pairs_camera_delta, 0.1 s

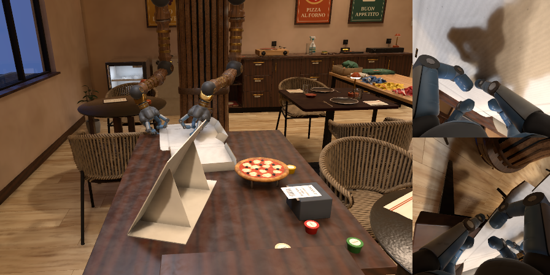R -284 -17 1966, 43 88 22, 88 -35 -31, 14, tips 0 0 179, 34 0 132, 0 34 132, -35 -1 132. L -79 -16 1885, -33 91 26, 93 27 24, 7, tips 0 -8 173, 34 0 132, 0 -34 132, -34 0 132. Base. Camera 624, -2 -94 -33

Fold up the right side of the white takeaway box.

R: position x=+18 y=-2 z=+2 grip=-1 thumb thumb_x=+0 thumb_y=+0 thumb_z=+0 index index_x=+0 index_y=+0 index_z=+0 middle middle_x=+0 middle_y=+0 middle_z=+0 ring ring_x=+0 ring_y=+1 ring_z=+1 | L: position x=-1 y=+5 z=+2 rotation rx=+0.2 ry=+0.2 rz=-0.5 grip=+8 thumb thumb_x=+0 thumb_y=+8 thumb_z=+5 index index_x=+0 index_y=+0 index_z=+0 middle middle_x=+1 middle_y=+0 middle_z=+0 ring ring_x=+0 ring_y=+0 ring_z=+0 | base forward=+0 left=+0 turn_left=+0.0
